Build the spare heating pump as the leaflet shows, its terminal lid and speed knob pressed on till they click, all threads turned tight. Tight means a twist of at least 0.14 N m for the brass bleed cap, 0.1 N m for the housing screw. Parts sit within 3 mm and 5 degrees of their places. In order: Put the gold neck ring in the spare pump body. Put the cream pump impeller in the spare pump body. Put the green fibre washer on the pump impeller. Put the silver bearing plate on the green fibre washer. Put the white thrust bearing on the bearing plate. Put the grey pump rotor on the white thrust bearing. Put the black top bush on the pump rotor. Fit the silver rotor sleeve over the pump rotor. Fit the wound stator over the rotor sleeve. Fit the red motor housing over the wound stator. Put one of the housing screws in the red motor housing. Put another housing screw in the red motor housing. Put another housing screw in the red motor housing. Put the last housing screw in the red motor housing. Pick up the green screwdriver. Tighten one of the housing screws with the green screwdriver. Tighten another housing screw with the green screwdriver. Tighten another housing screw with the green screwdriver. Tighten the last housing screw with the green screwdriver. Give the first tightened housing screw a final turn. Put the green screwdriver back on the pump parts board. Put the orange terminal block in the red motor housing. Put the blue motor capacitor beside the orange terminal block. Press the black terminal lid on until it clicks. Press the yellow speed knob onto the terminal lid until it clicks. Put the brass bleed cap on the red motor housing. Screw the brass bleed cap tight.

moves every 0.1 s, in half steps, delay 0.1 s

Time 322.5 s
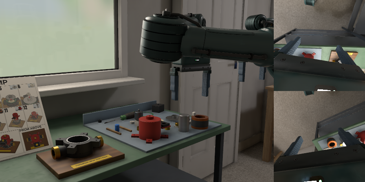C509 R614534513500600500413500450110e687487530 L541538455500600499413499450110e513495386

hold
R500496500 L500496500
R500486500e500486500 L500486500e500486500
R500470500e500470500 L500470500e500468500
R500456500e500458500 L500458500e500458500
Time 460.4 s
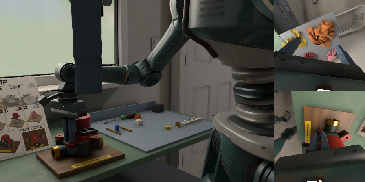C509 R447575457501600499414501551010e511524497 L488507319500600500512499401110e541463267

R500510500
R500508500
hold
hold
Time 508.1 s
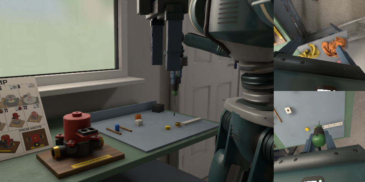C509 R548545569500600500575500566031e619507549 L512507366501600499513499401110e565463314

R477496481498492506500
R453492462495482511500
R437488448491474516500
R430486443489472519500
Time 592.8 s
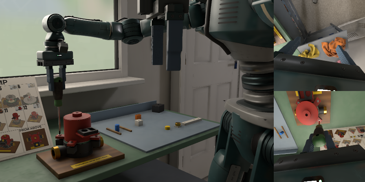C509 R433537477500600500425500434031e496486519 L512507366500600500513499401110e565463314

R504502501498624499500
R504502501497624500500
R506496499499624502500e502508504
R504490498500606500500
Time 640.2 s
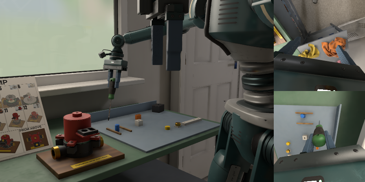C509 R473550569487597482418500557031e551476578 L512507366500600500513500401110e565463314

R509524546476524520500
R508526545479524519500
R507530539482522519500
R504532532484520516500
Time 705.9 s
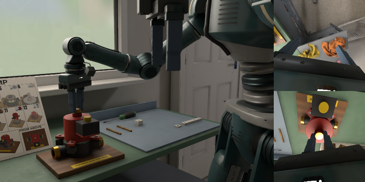C509 R450555474501600500441501419025e511519513 L512507366501600500513499401110e564463314

R500500500500622500500e511516471
R500500500500620500500
R500500500502620501500
R500500500502612501500
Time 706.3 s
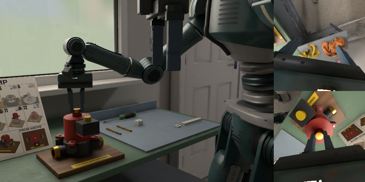C509 R450555474501600500400501494025e514523506 L512507366501600500513499401110e564463314

R500500500500572500500
R499500502500528500500
hold
hold
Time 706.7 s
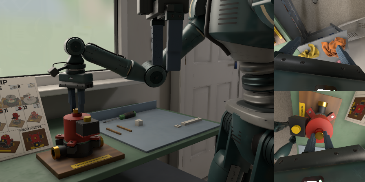C509 R450555474501600500411501546025e515525500 L512507366500600500513499401110e564463314

R499500502500450500510
R498500499500402500500
R500500500500382500500e484484543
R500500500500382500500
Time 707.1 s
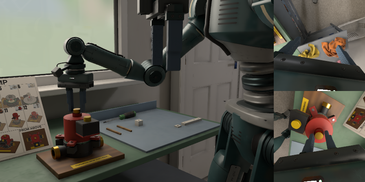C509 R450555474501600500401501514035e514524503 L512507366500600500513499401110e564463314

R500498500500380500500
R501498498498380499500
R500500500500380497500
R500500500500382497500
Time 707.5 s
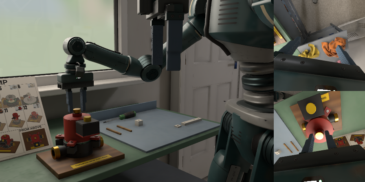C509 R450555474501600500426501433035e512520511 L512507366501600500513499401110e564463314

R500500500500382500500
R500500500500380500500
R500500500498380499500
R500500500498380499500
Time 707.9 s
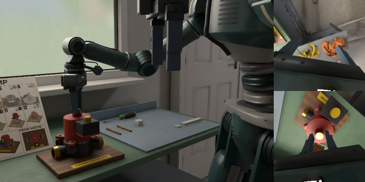C509 R450555474501600501503501400035e509516517 L512507366500600500513499401110e564463314

R500500500500380500500
R500500500500380500500
R500500500501380498500
R500500500501382498500
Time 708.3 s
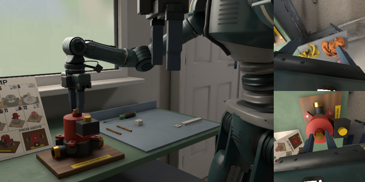C509 R450555474501600501579500439035e507512521 L512507366500600500513499401110e564463314

R500500500498382499500
R500500500498382499500
R500500500500380500500
R500500500500380500500
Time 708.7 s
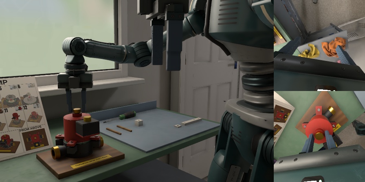C509 R450555474501600501598499520035e505508524 L512507366500600500513499401110e564463314

R500500500500380500500
R500498500500380500500
R500500500498380499500
R501500498498388499500e491478509
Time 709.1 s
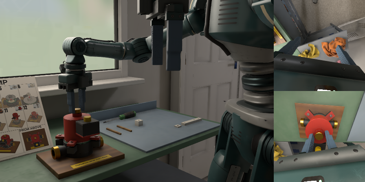C509 R450555475500600501547499588035e504504526 L512507366500600500513499401110e564463314

R500500500500430500500
R500498500500474500500
R500500500
hold
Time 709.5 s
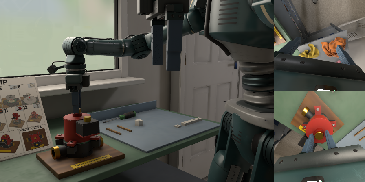C509 R450555474501600500495500600035e503501528 L512507366500600500513499401110e564463314

R498500499500508500482
R500500500500548500500
R500500500500594500500
R500500500500616500500
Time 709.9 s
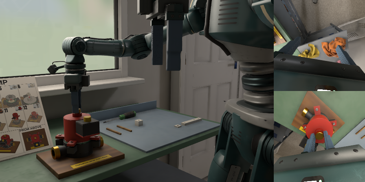C509 R450555474501600500509500600025e503501527 L512507366501600500513499401110e564463314

R500500500502620501500
R500500500502618501500
R500500500500618500500
R500500500500620500500
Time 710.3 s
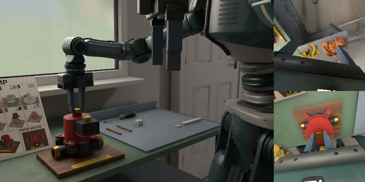C509 R450555474501600501581499558025e504505525 L512507366501600500513499401110e564463314

R500500500500620500500
R500500500500620500500
R500500500502620501500
R500500500502620501500
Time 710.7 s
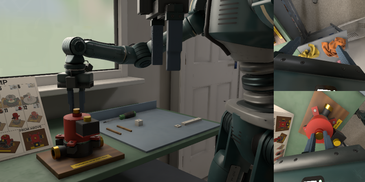C509 R450555474501600501597499476025e506509523 L512507366501600500513499401110e564463314

R500500500502618501500
R500500500500620503500e508516486
R500500500502620501500
R499500502502620501500
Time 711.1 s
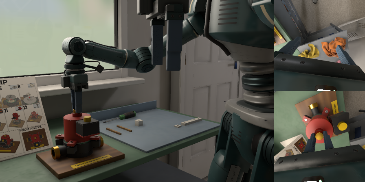C509 R450555474502600500543500410025e508514519 L512507366500600500513499401110e564463314

R499500502502620501500
R499500502502620501500
R499500502502618501500
R499500502502618501500
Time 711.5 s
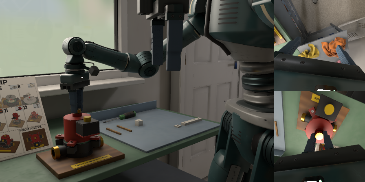C509 R450555474502600500458501409025e510518514 L512507366501600500513499401110e565463314

R499500502502620501500
R499500502502622501500
R499500502502618501500e511516471
R499500502502618501500
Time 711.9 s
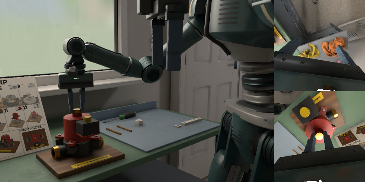C509 R450555474501600500403501474025e513522507 L512507366501600500513499401110e565463314

R499500502502612501500
R499500502502572501500
hold
R500500503500504500500
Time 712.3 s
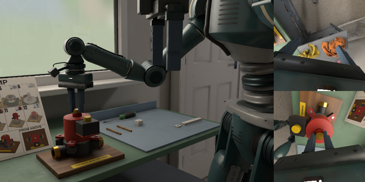C509 R450555474501600500411501545025e515525501 L512507366500600500513499401110e564463314

hold
hold
R500500500500500500500
hold
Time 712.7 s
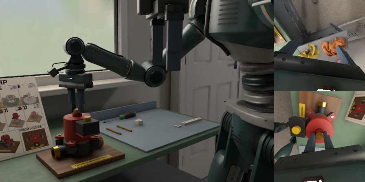C509 R450555474501600500412501547025e515525501 L512507366500600500513499401110e564463314

hold
hold
R499500502500450500510
R499500502500400500500
R500500500500380500500
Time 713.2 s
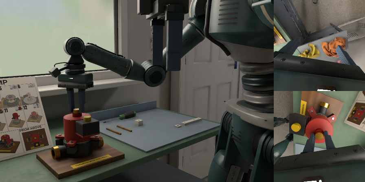C509 R450555474501600500403501526033e515525502 L512507366500600500513499401110e564463314

R501500498500380500500
R500498500500380500500
R500500500498380499500
R500500500500380497500e485476536
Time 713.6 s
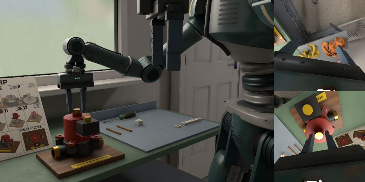C509 R450555474501600501419501442035e512522509 L512507366500600500513499401110e564463314

R500500500500382500500
R500500500500382500500
R501500498498380499500
R500500500500380497500
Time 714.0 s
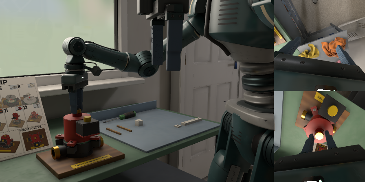C509 R450555474501600501492501400035e510517516 L512507366501600500513499401110e564463314

R500500500501382498500
R500500500500382500500
R500500500498380499500
R500500500498380499500
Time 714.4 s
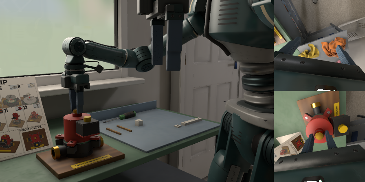C509 R450555474501600501571500430035e507513520 L512507366500600500513499401110e564463314

R500500500500382500500
R500498500500382500500
R500498500500380500500
R500500500500380500500
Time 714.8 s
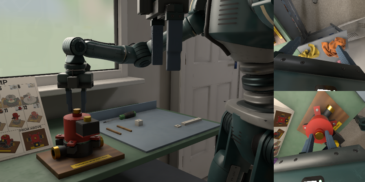C509 R450555474501600501600499509035e506508524 L512507366500600500513499401110e564463314

R501502498501380498500
R500500500500380500500
R500500500498382499500
R500500500498380499500
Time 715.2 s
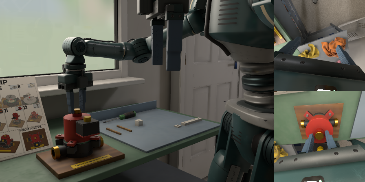C509 R450555474500600501557499582035e504505526 L512507366501600500513499401110e564463314

R500500500500388500500
R500500500500428500500
hold
hold
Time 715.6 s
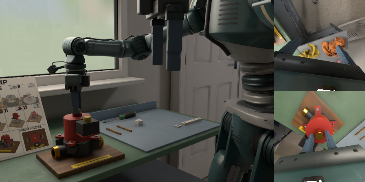C509 R450555474500600500496500600035e503502527 L512507366500600500513499401110e564463314

hold
R500500500500544500482
R500500500500588500500
R500500500500608500500e503510495
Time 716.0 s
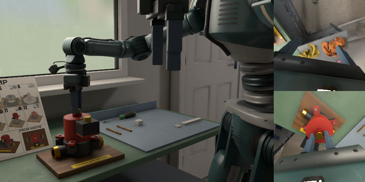C509 R450555474501600500517500598026e503502527 L512507366500600500513499401110e564463314

R500500500502610501500
R500500500502610501500
R500500500500610500500
R500500500500610500500
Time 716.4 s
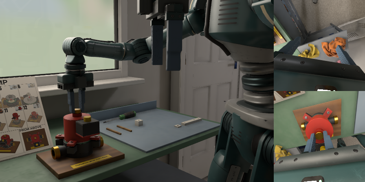C509 R450555474500600501582499557025e504505526 L512507366501600500513499401110e564463314

R500500500500610500500
R500500500500610500500
R500500500500606500500
R500500500500592500500
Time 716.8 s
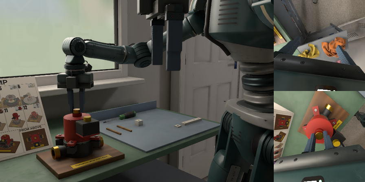C509 R450555474501600501598499480025e506509523 L512507366501600500513499401110e564463314

R499500502502574501500
R500500500502564501500
R500500500500562500500
R500500500500564500500
